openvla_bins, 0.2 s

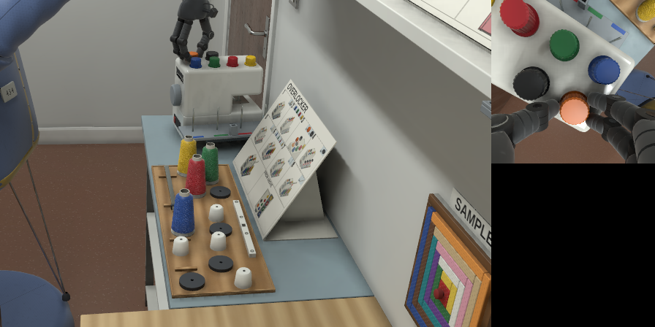R -162 -339 2098, -8 89 45, -68 28 -68, 35, tips 0 -29 176, 15 28 177, -15 28 177. Base. Camera 905, 8 -89 -45

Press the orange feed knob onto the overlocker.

129 122 124 128 128 128 62 128 128 128 128 128 128 128 128 128 128 128 128
